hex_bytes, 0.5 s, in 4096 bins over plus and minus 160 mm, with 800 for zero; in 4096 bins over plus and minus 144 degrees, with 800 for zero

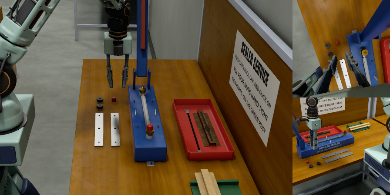R -76 692 1412, 0 100 6, 100 0 9, 34. Base. Camera 806, 2 47 88, 100 -4 0

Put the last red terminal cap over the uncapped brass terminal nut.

A3C780AC8800800800C13800800800
